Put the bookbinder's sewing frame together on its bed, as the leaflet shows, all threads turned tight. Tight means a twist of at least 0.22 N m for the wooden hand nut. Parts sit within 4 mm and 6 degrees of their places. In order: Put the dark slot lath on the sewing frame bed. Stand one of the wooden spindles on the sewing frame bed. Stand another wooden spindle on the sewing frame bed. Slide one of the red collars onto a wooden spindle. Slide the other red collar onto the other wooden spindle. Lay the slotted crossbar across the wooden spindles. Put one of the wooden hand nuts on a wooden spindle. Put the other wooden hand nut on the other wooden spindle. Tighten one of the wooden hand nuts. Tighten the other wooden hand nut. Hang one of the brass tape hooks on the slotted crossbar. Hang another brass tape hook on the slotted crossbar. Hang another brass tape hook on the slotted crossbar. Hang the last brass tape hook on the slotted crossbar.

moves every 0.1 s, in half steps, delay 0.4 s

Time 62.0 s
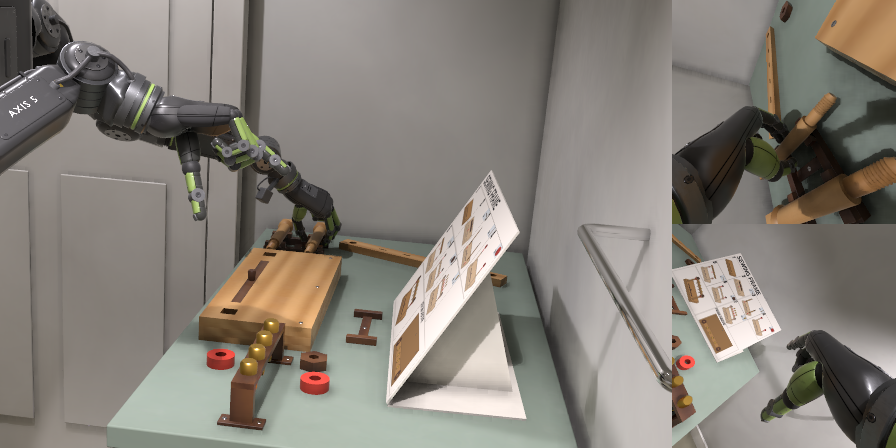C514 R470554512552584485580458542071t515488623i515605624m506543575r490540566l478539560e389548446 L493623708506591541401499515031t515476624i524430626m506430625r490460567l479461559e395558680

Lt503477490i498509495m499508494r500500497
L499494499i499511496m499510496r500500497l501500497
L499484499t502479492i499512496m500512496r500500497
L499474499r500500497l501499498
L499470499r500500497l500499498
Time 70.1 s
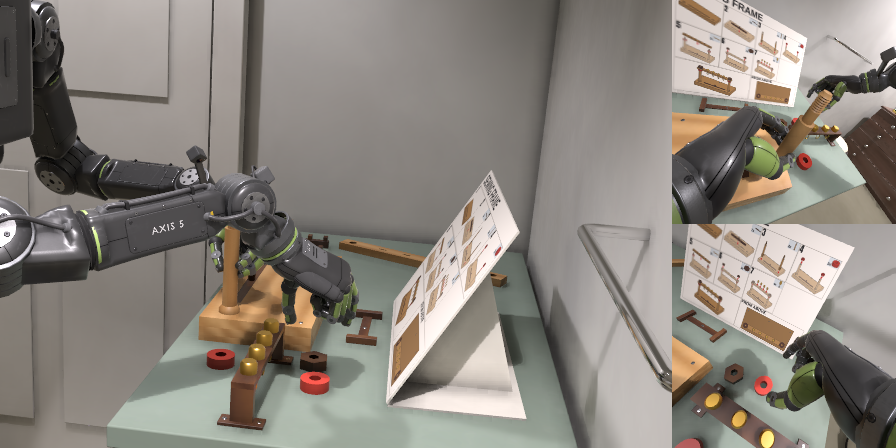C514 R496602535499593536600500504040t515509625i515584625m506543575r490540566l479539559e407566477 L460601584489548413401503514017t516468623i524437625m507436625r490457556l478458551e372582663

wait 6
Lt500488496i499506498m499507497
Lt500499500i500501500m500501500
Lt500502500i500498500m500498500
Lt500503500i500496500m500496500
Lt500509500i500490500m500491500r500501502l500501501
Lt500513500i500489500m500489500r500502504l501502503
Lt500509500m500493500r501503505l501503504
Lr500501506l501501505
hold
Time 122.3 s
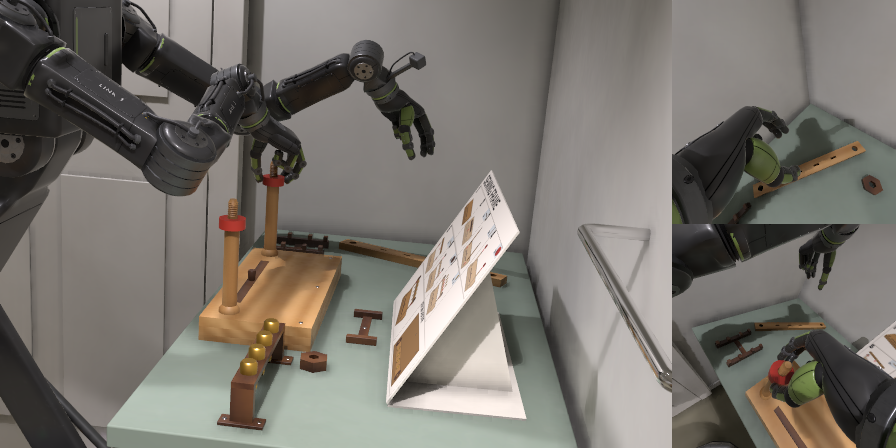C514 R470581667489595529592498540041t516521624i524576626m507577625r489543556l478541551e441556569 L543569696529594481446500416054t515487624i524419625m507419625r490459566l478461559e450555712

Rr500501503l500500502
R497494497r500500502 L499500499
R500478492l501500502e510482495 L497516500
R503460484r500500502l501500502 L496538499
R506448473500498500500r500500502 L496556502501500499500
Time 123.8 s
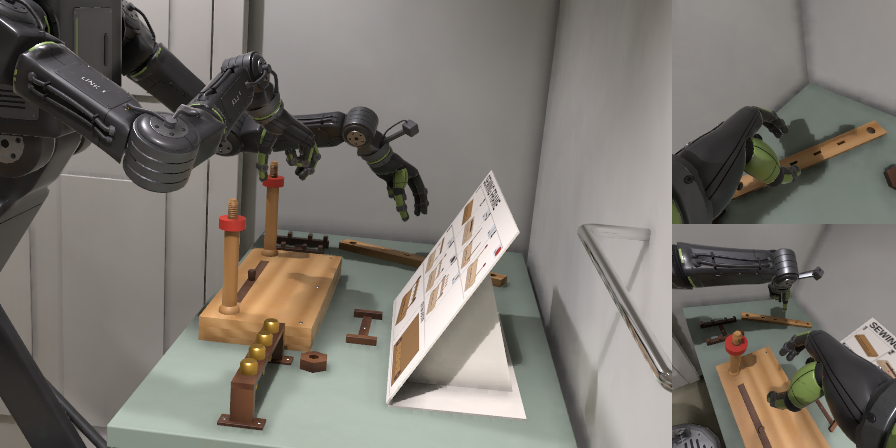C514 R477576638490597522585497552060t515510624i524585626m507584625r490540566l478539560e437550544 L544605697530594481445501417054t515487624i524419625m507419625r490459566l478461559e441568710

R500500492 L500500497
hold
hold
hold
hold
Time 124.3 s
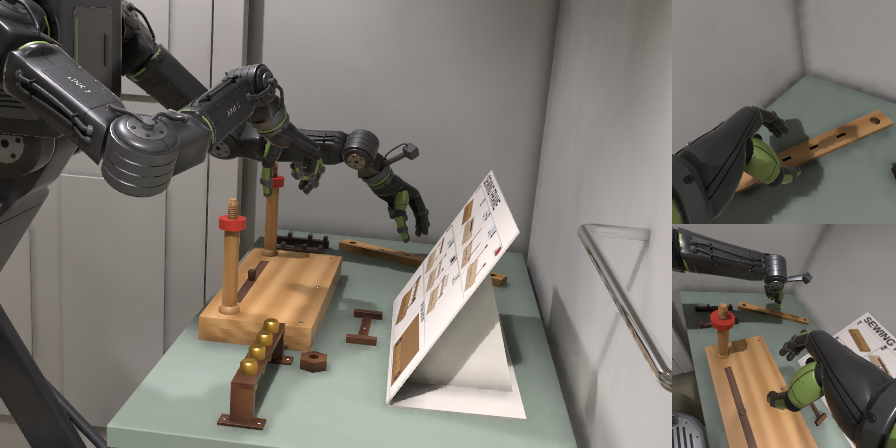C514 R479578629491598520583497556060t515510624i524585626m507584625r490540566l478539560e434549538 L545613696530594481445501417054t515487624i524419625m507419625r490459566l478461559e442568708

L501512496499500499500
L505526494
L507534493
L509534492
L508532491
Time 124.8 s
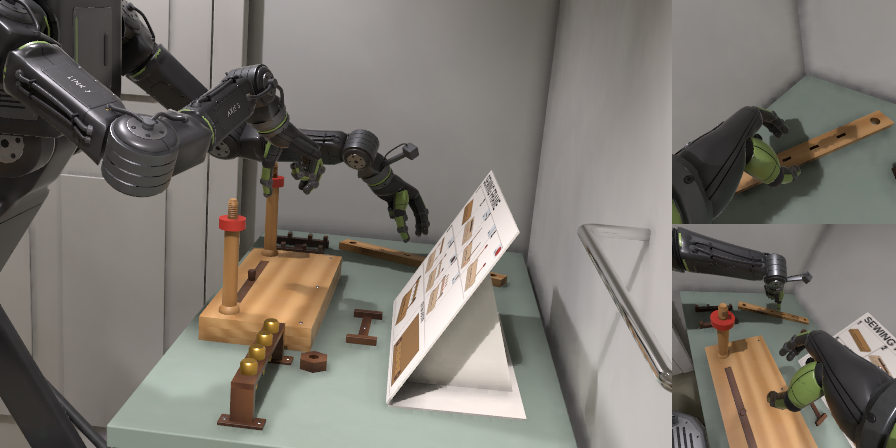C514 R479579630491598519583497556060t515510624i524585626m507584625r490540566l478539560e434549538 L545614696530593481445501417054t515487624i524419625m507419625r490459566l478461559e442568707

L505526491t500495500i500505500m500505500
L504518496
L503510497t500498500i500501500m499500500
L500504497t500493499i500503500m500502500l501500499
Lt500501500i500499500m500500501l501500500
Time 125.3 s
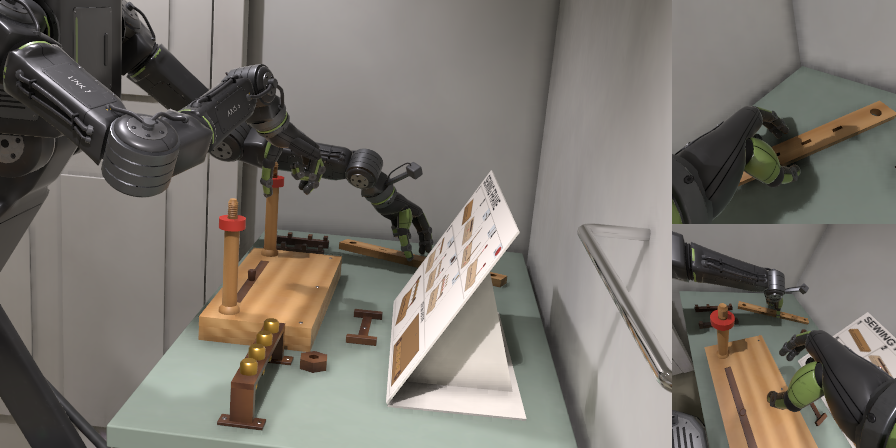C514 R479579630491598519583497556060t515510624i524585626m507584625r490540566l478539560e434549538 L548623694530593481445501417051t515486624i524420625m507420625r490459566l478461559e444568701

Lt500493499i500504500m500505499r500500499l500500499
Lt501488498i499507499m500507498r500500497l500500498
Lt501481496i499510498m500510497l501500497
Lt501482496i499510498m500509498r500500497l501499497
Lt501482495i499510498m499510498r500500497
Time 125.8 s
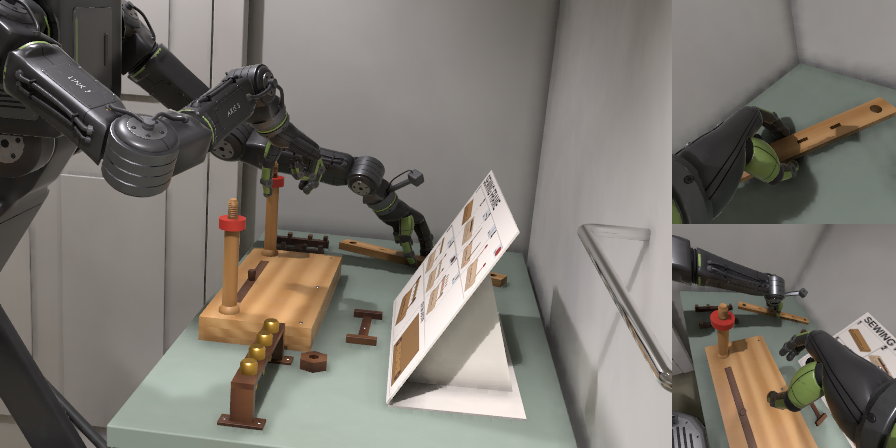C514 R479578630491598519583497556060t515510624i524585626m507584625r490540566l478539560e434549538 L549625694531593481445501417042t515481624i524424625m506424625r490460565l479461559e445567700

Li499511498l500499498
Lt501482495m499510497r500500497l500500498
Ll500500498
Lr500499497l500499498
hold
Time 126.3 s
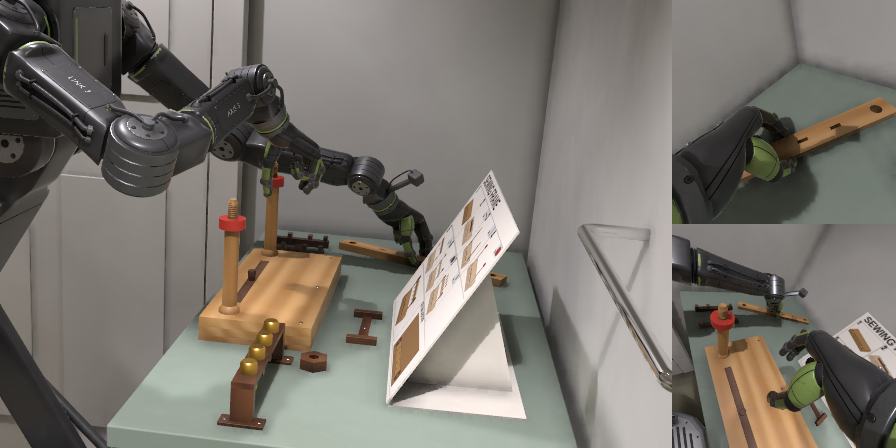C514 R479579630491598519583497556060t515510624i524585626m507584625r490540566l478539560e434549538 L549625694531593481445501417031t515474623i523428625m506428624r490460561l479460555e445567700

hold
Lr500499499l500499499
hold
L496496502
Lr499499499
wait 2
R500502482497496500500 L499480499
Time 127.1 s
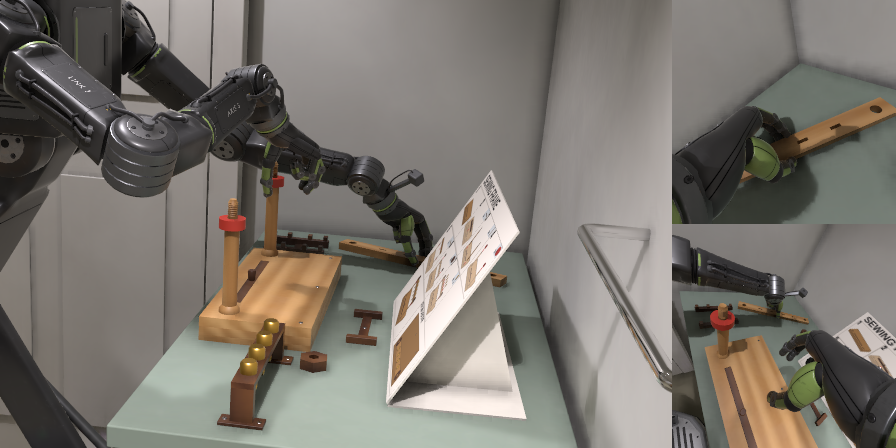C514 R479579630491598519583497556060t515510624i524585626m507584625r490540566l478539560e434549538 L549625694531593481445501417031t515474623i523428625m506428624r490458557l478458551e445567700

R505508461494494497500 L497460497
R510514444493494496500e482486463 L493442493
R510518434493492496500 L484430488499502501500
R514520421491488498500 L469422478500506503500
R516524413490488496500 L456420468500508503500e485502532
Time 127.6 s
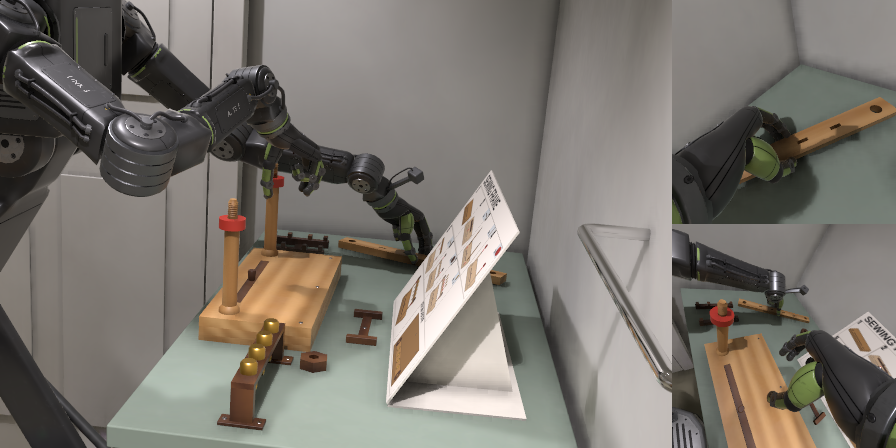C514 R480580626491598517581498558060t515510624i524585626m507584625r490540566l478539560e432549535 L549621694531593481445501417031t515474623i523429625m506429624r490457556l478458551e445568701

R518526408490486496500 L445420462499510504500
R519528407491486498500 L441418458500512506500
R519526407493486496500 L441420455499512507500
R519526407493484496500 L441418455499512507500
R517526406496482496500 L439418457500512506500
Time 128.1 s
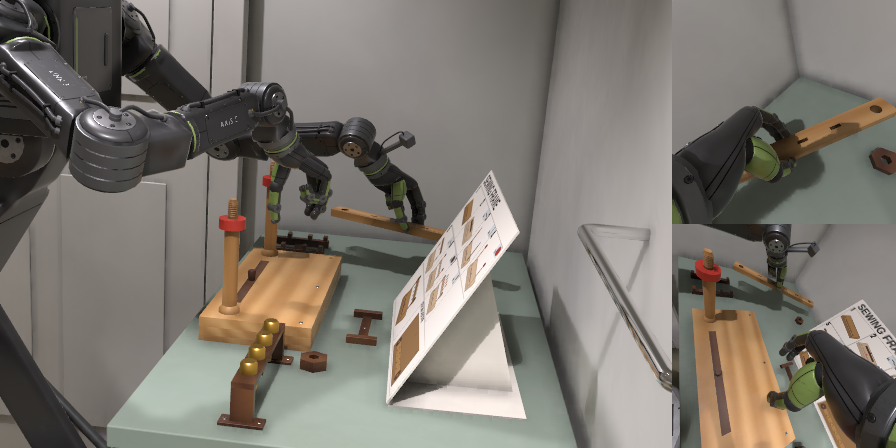C514 R484586604492599508575501567060t515510624i524585626m507584625r490540566l478539560e424545523 L539602688528594479441499420031t515474623i523429625m506429624r490457556l478458551e440569710

R516526407497484495500 L438420455500512506500e510488504
R516526413497484495500 L438420455499514507500
R514522421497484495500 L439422454497514506500
R512518433497488495500 L438424453497516506500
R510516444498490496500 L436424448499518504500e533454511
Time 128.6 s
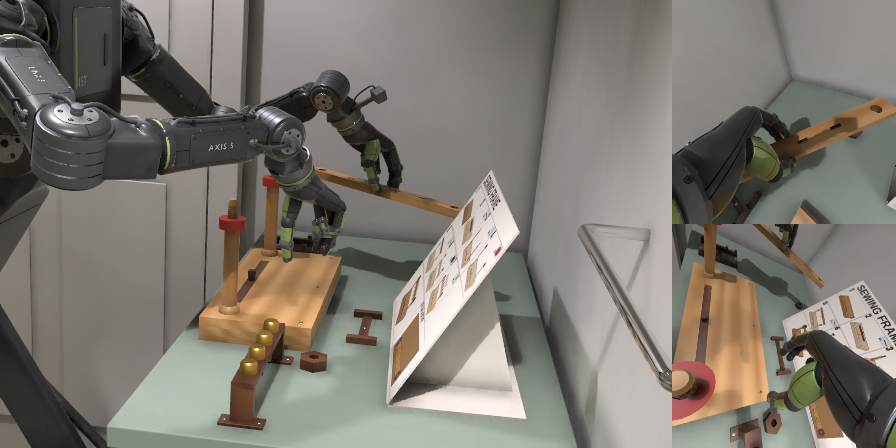C514 R490594578495600502564501577060t515510624i524585626m507584625r490540566l478539560e416544515 L522581676520595477432496426031t515474623i523429625m506429624r490457556l478458551e440568712

R506512457500492497500 L435426444497520503500e544410550
R504506471500494497500 L433434446497522503500e543392554
R502502486 L429444445497526503500e533408535
L427452440497532503500e526432513
L424464432497538500500e521444503
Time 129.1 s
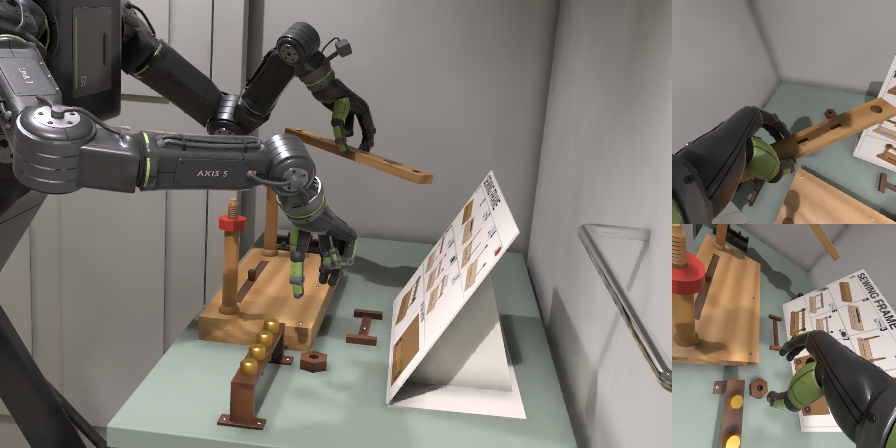C514 R494600560499600501555500583060t515510624i524585626m507584625r490540566l478539560e413545513 L505561662513595473422493438031t515474623i523429625m506429624r490457556l478458551e447557716

L425478428496542496500e516450506
L426496426494548495500e510458507
L428514425494552495500e506484500
L432522429495552493500
L441526434495548493500
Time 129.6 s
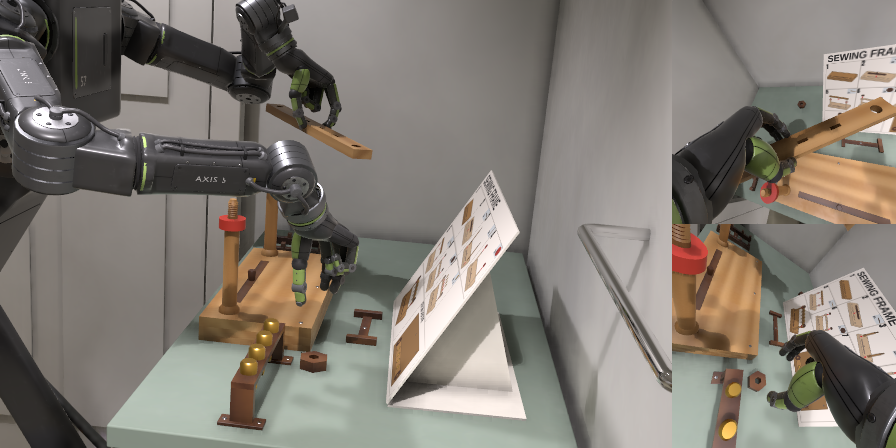C514 R494600558500600501554499584060t515510624i524585626m507584625r490540566l478539560e413545514 L484551646505595470407494465031t515474623i523429625m506429624r490457556l478458551e454538720

L453530447494540495500
L464534462496528496500
L479532481497516497500
L493526493
L497516500
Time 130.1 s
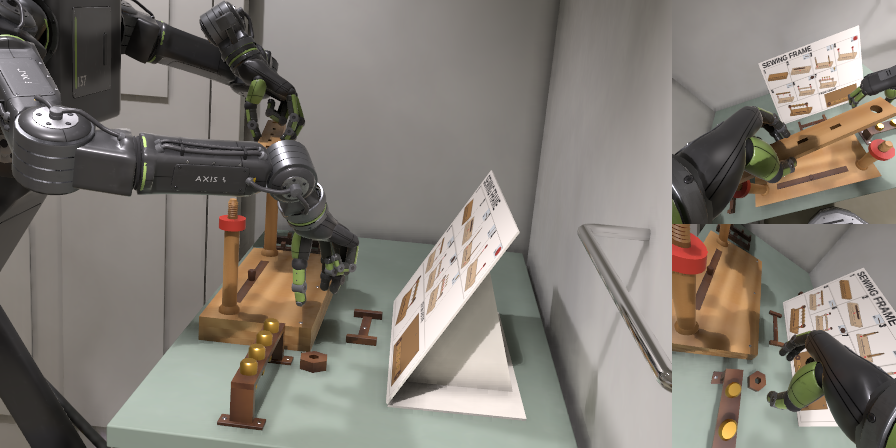C514 R494600558500600501554500584060t515510624i524585626m507584625r490540566l478539560e413545514 L468558628496594466400499509031t515474623i523429625m506429624r490457556l478458551e455540718

L499504501
hold
hold
hold
hold
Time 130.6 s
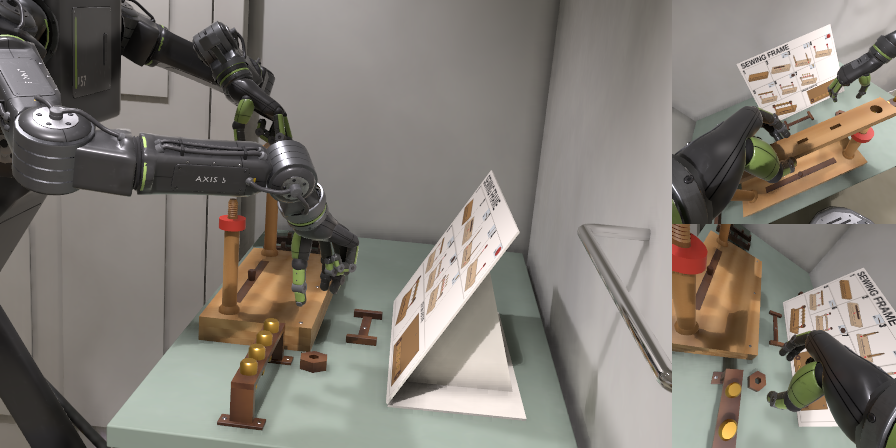C514 R494600558500600501554500584060t515510624i524585626m507584625r490540566l478539560e413545514 L465564625494594465401500516031t515474623i523429625m506429624r490457556l478458551e453544718

R499498504 L499498504
hold
hold
R497496503
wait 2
L496502504
L493506505
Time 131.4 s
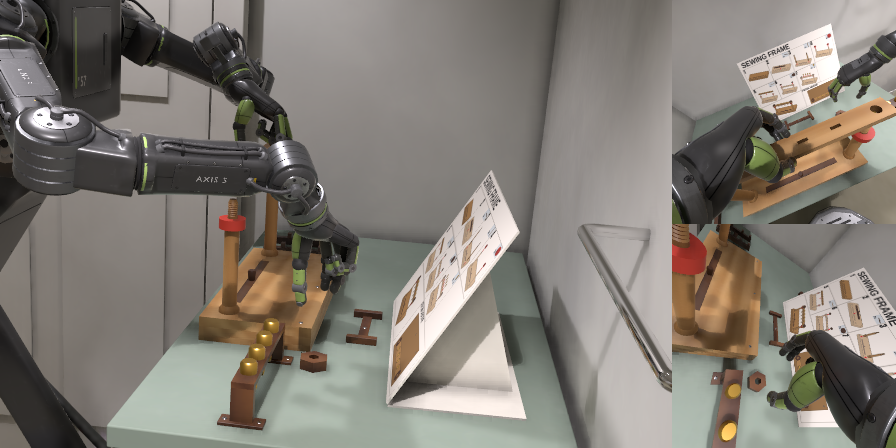C514 R494600559500600501554500584060t515510624i524585626m507584625r490540566l478539560e413545514 L465564625494594465401500516031t515474623i523429625m506429624r490457556l478458551e453544719

L492506506501500499500
L493504505
L495502503
hold
L499498501
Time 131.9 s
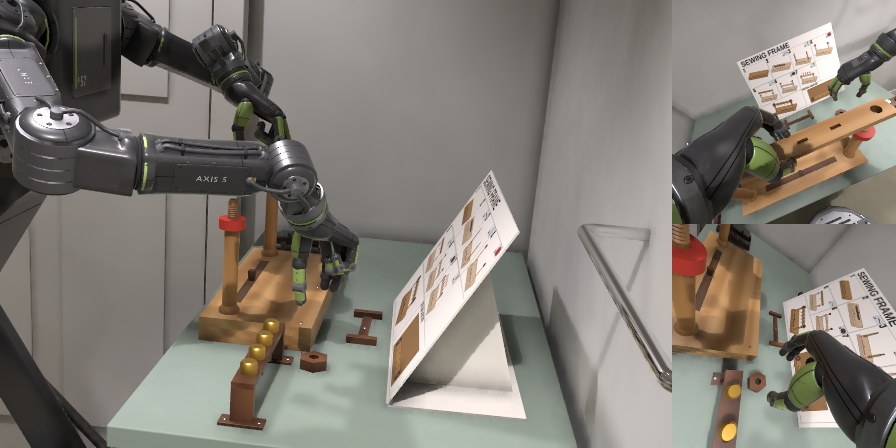C514 R494600559500600501554500584060t515510624i524585626m507584625r490540566l478539560e413545514 L464566626494594466401500516031t515474623i523429625m506429624r490457556l478458551e452545719

hold
hold
L499502501
L497506503
L497510503501500501500
L499508501
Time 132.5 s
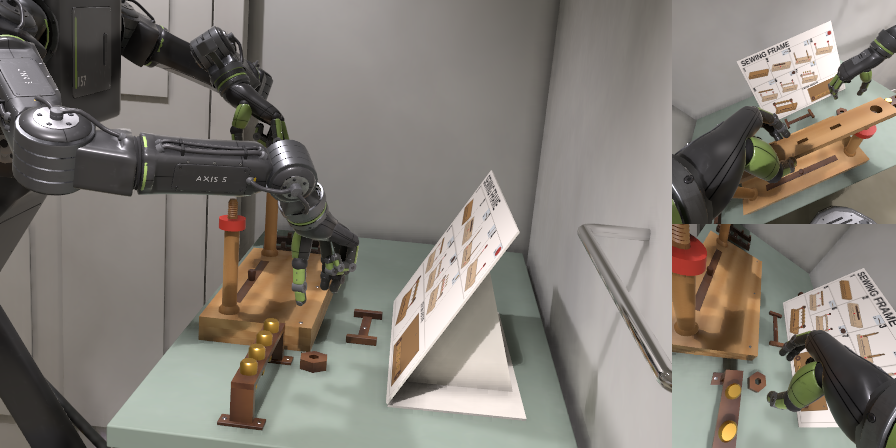C514 R494600559500600501554500584060t515510624i524585626m507584625r490540566l478539560e413545514 L464566626495594466401500516031t515474623i523429625m506429624r490457556l478458551e452545719

L501506501
L501506501
L500506503
L500506503
L499506501
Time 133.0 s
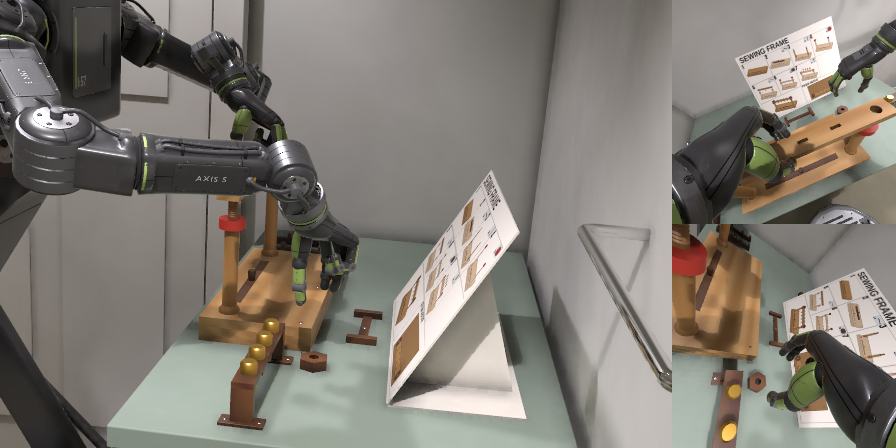C514 R494600559500600501554500584060t515510624i524585626m507584625r490540566l478539560e413545514 L464569626494594466401499516031t515474623i523429625m506429624r490457556l478458551e451547720

L497508503e499500504
L497510503e497500506
L499508501
L499508501
L497510503
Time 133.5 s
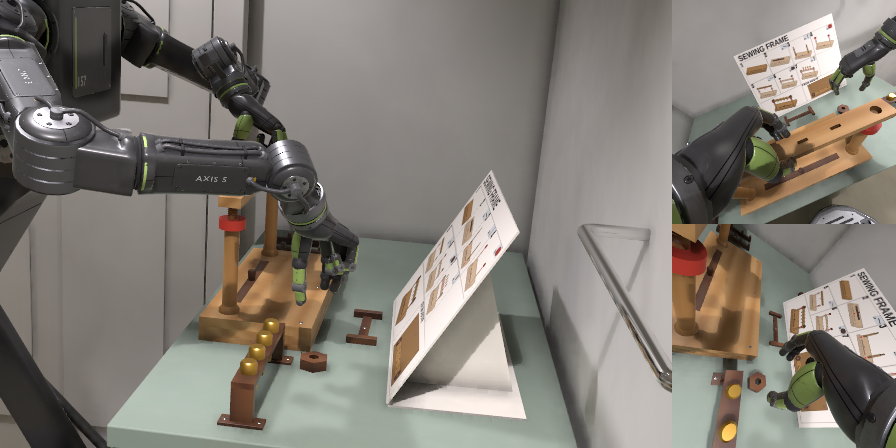C514 R494600559500600501554500584060t515510624i524585626m507584625r490540566l478539560e413545514 L464572626494594466401499516031t515474623i523429625m506429624r490457556l478458551e450548720

L497508503
L499508501
L499510501
L499510501
L499508501
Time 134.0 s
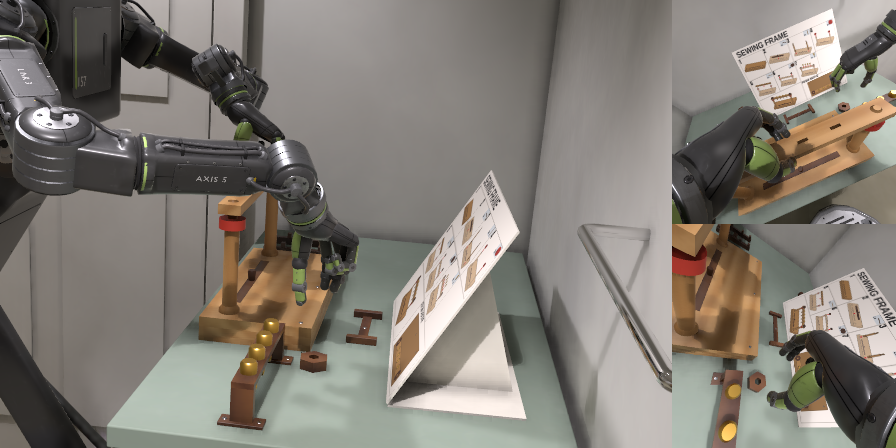C514 R494600559500600501554500584060t515510624i524585626m507584625r490540566l478539560e413545514 L464575626494594466401499516031t515474623i523429625m506429624r490457556l478458551e449549721

L496504502
L496502502
hold
hold
hold
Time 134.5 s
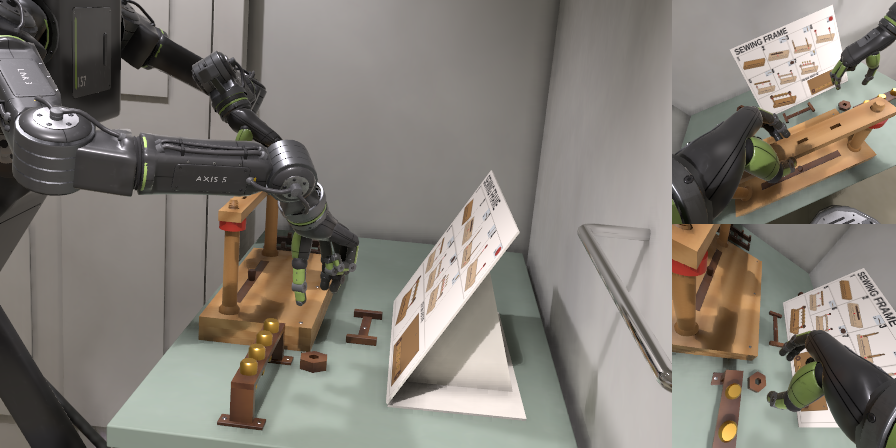C514 R494600559500600501554500584060t515510624i524585626m507584625r490540566l478539560e413545514 L465577626494594466401499516031t515474623i523429625m506429624r490457556l478458551e448550722

Rt500499500i499501500
Rt500494501i498506501m499489497
Rt500487500i495514500m498468479
Rt500482499i494517498m499463461
Rt500485498i493513497m501476458
Ri496507498m501492473
Rm501499490
Rm500500496 Lt502480495i499510499m501510498
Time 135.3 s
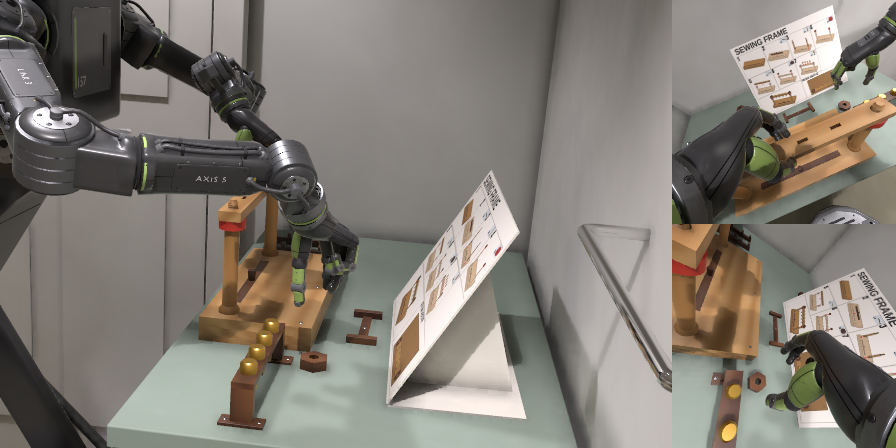C514 R494600559500600501554500584062t515500625i520596626m505559611r490540566l478539560e413545514 L465577626494594466401500516031t515474623i523429625m506429624r490457556l478458551e448550722

hold
L499498501500500500500
hold
hold
hold
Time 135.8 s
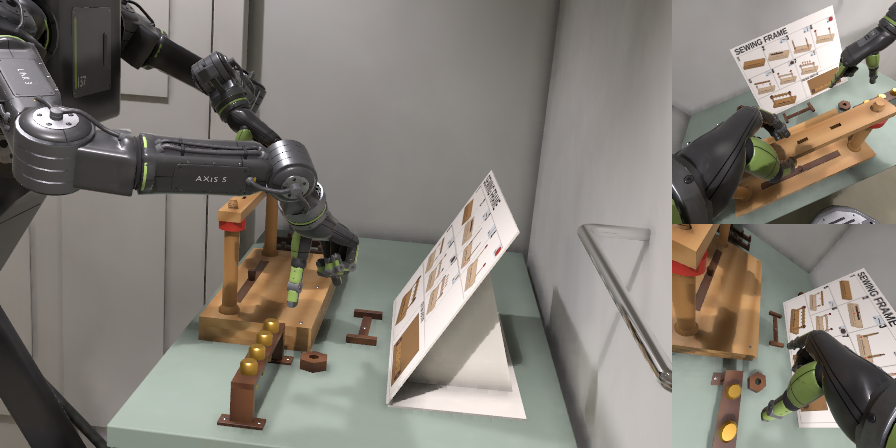C514 R494600559500600501554500584072t515488623i515606624m506544574r490540566l478539560e413545514 L465577626494594466401500516031t516474624i523429625m507429625r490457556l478458551e448550722

Lt500488497i500506499m499506498
Lt500498500i500501500m500501500
Lt500502500i500498500m500498500
Lt500503500i500496500m500496500
Lt500508500i500492500m500492500r500501501l500501501
Lt500511500i500492500m500491500r500501504l500500503
Lm500495500l501502505
Lr500501507l500501503
Lt500501500l501502503
Lr500501504l501501503
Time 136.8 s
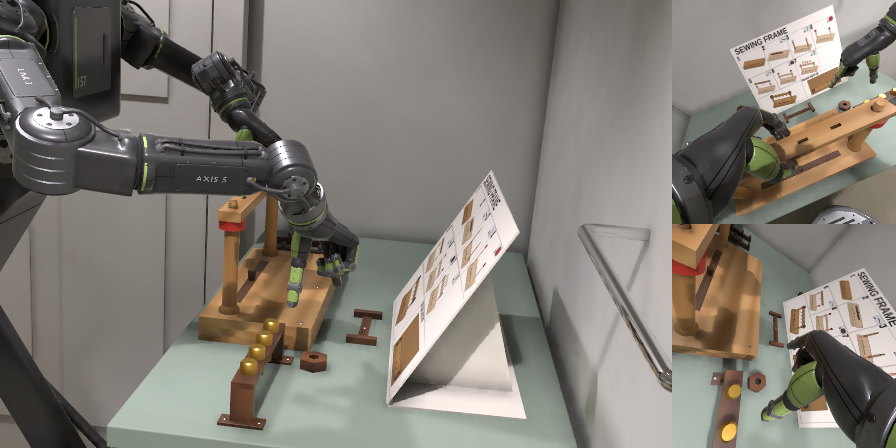C514 R494600559500600501554500584072t515488623i515606624m506544574r490540566l478539560e413545514 L465577626494594466401499516044t515481624i523422626m507422625r490458557l478459552e448550722

R499504501t500514501i500491502 L499492504
R499520501t500516502i500488502 L499474510r500500501l500500502
R499536501t500514501i500487501 L502452518r500500501
R497544500t500511500i500489500 L507434522
R497540500t500504500i500489500 L511422523503500500500
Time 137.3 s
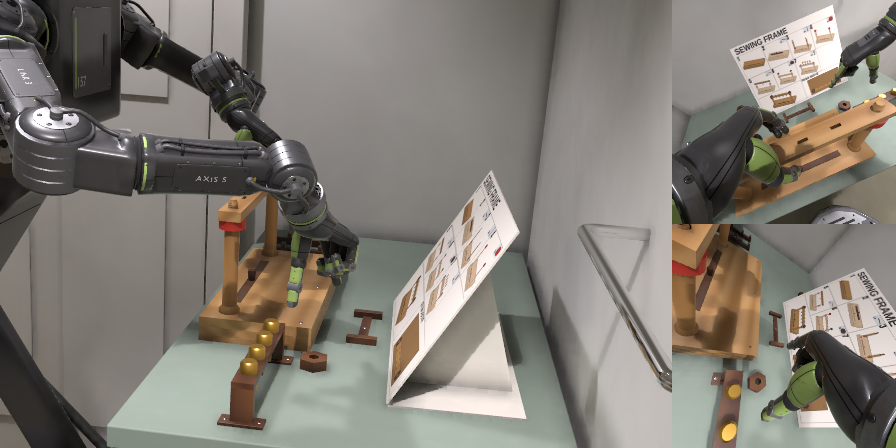C514 R494600559500600501554500584071t515489623i515605624m506544574r490540566l478539560e413545514 L465577626494594466401499516054t515488624i523419626m507419625r490460565l479461558e448550722

R497532503t500505500i500496500 L518410522504500498500
R499522501i500496500 L521408521505502497500e520440502
Rt500503500r500500499 L520418520507502498500e517442502
R497500500t500499500i500499500 L518432519
Rt500501500i500498500 L512448513503502500500
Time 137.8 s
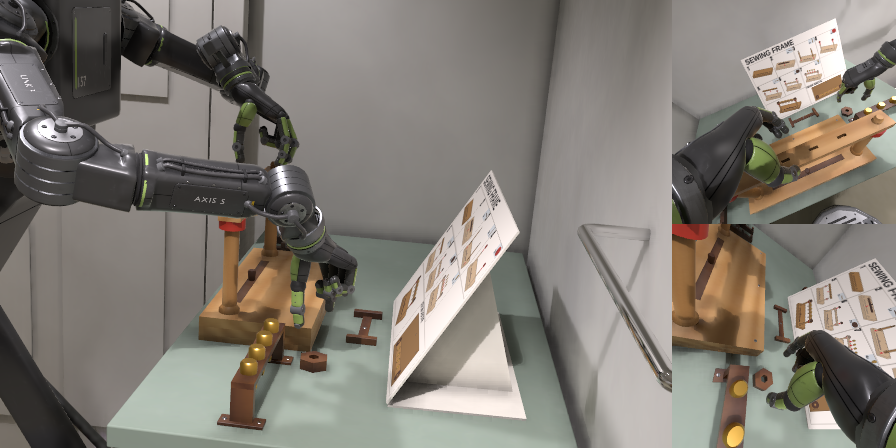C514 R494611559500600501554500584041t515508625i515585626m506544574r490540566l478539560e413550516 L467561631495594467401500516054t515487624i523418626m507419625r490460566l478461559e452540724

Rt500500499i500499500 L509462511
Rt500502500i500497500 L503480505501500499500
Rt500500499i499501500
Rt501500500
Rt500499500i500501500
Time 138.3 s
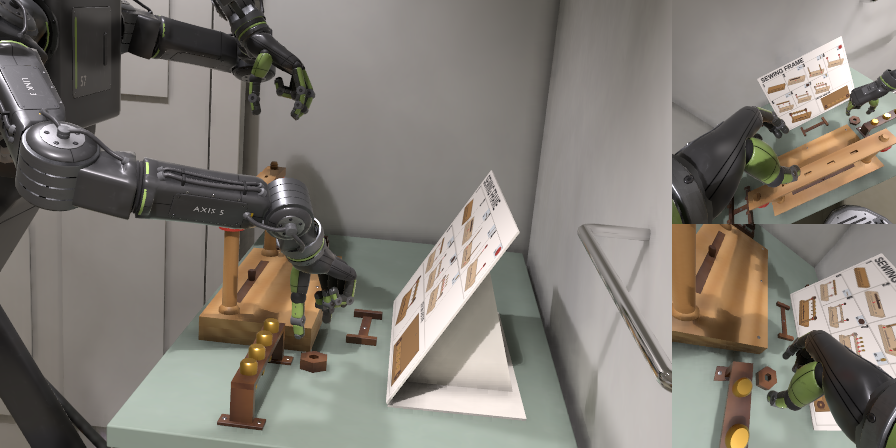C514 R494613559500600501554499584037t515511625i515582626m506544574r490540566l478539560e413550517 L472543636495596472401500517054t515487624i523418626m507419625r490460566l478461559e454528724

hold
R499498501
R500510503499498501500
R499526504
R500536506500498500500
R500540503500498500500
R500538503500498500500
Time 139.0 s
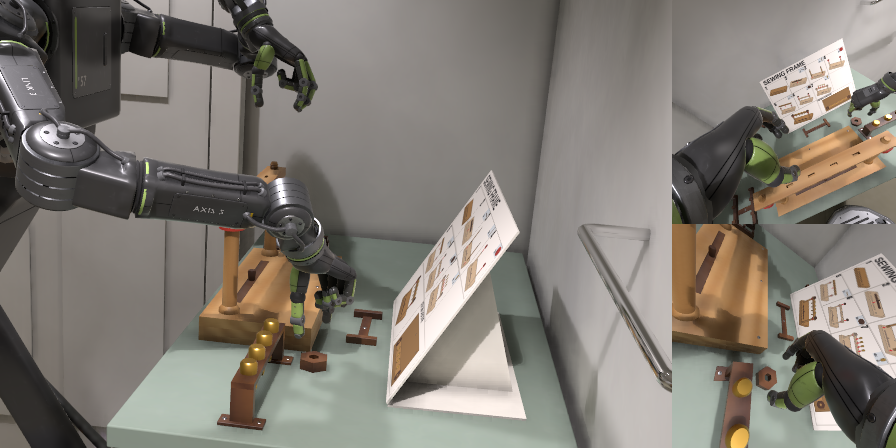C514 R494613558500600500554500584037t515511624i515582626m506544574r490540566l478539560e414551517 L473542636496596472401501517054t515487624i523418626m507419625r490460566l478461559e455528724

R499534501t500504500i500497500
R499524501
R497516500t500502500
R497508500t500504500i500495500
Rt500501500i500499500
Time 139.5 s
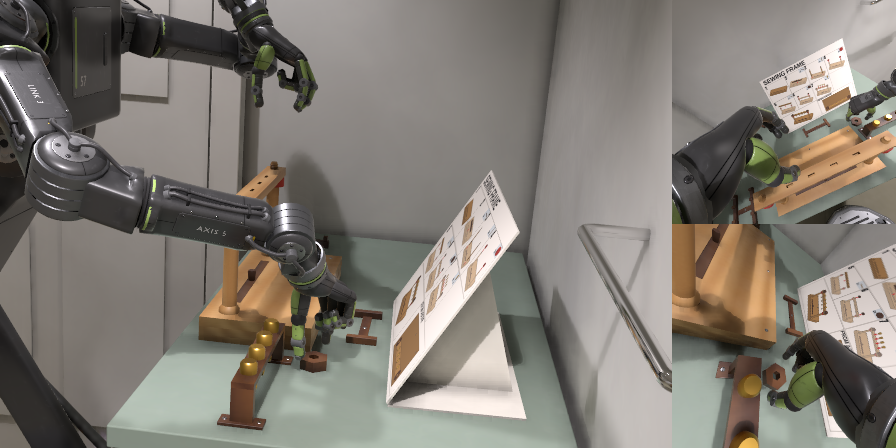C514 R495624559499600500552500585037t515511624i515582626m506544574r490540566l478539560e415555522 L473542636496596472401501517054t515487624i523418626m507419625r490460566l478461559e455528724

Rt500501500
Rt500503500i500495500
Rt500511500i500487500
Rt500512500
Rt500502500i500496499
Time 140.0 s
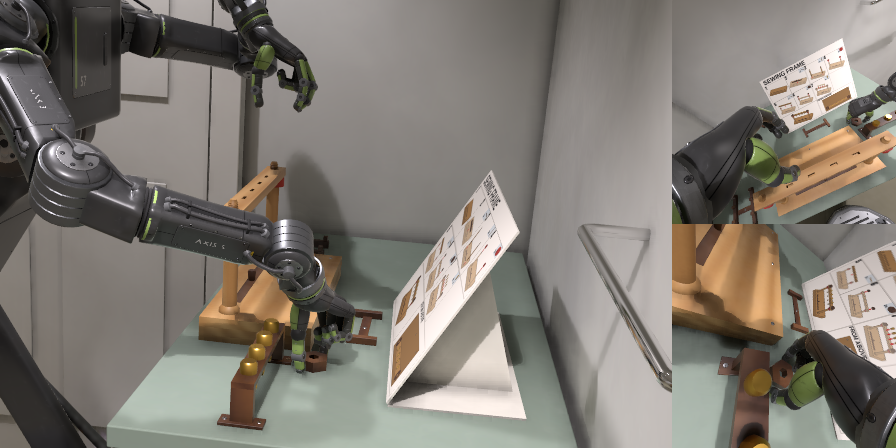C514 R495627559499600500552500585030t515515624i515578626m506544574r490540566l478539560e415557523 L473542636496596472401501517054t515487624i523418626m507419625r490460566l478461559e455528724

Rt501504499i501492498
Rt501511497i502486496m500500497r500500497l501500498
Rt501519496i502482495
Rm500500497r500500497l501500497
Rt501519496m500500497r500500497
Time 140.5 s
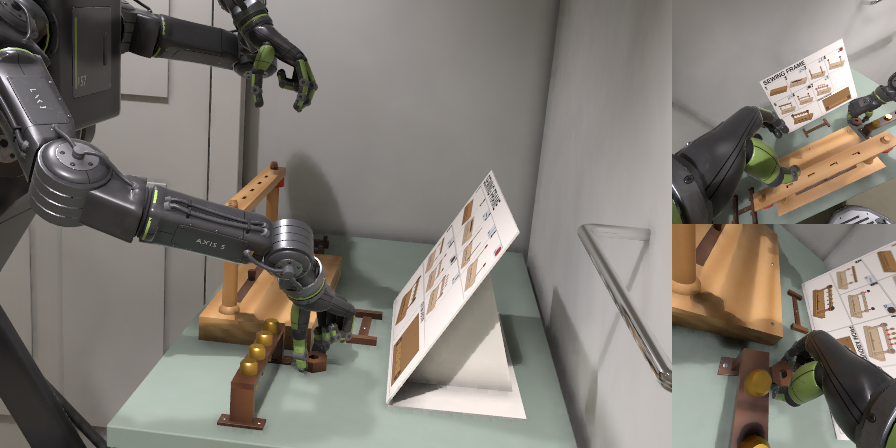C514 R495627559499600500552500585023t515519625i515571626m506544574r490540566l478539560e415557523 L473542636496596472401501517054t515487624i523418626m507419625r490460566l478461559e455528724

Rm500500497l501500498
Rm500500497r500500497l500500498
R499496501 L499496501
R497480503m500500497r500501497l500500498 L503482503
R497458506500498500500 L510466507501502499500
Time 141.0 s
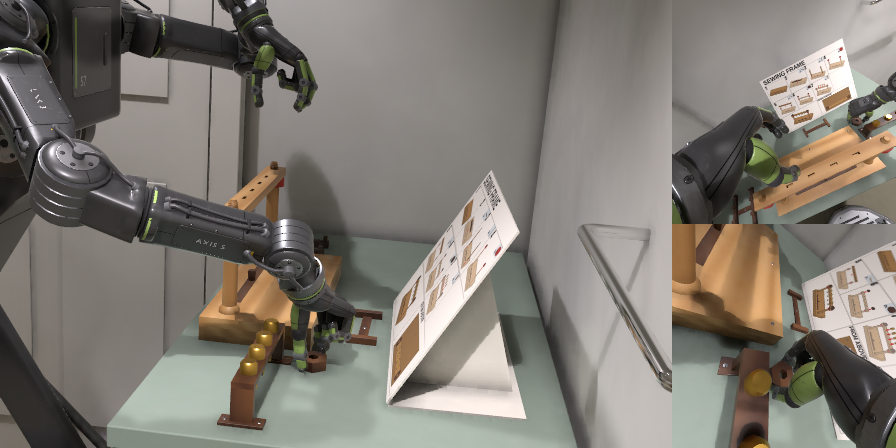C514 R495627559499600500552500585022t515520624i515569625m506544569r490540561l479540556e415557523 L473542636496596472401501517054t515487624i523418626m507419625r490460566l478461559e455528724

R498442520500494500500m500500497r500501498l501501498e506474487 L516448509501504499500
R496436537500490500500e514472491 L521436513501504499500
R495430557500484500500m500501498r500501499l500501498 L528424517501504499500
R494424573500480500500 L537418522504506498500
R495422581500478500500 L550434534505508497500
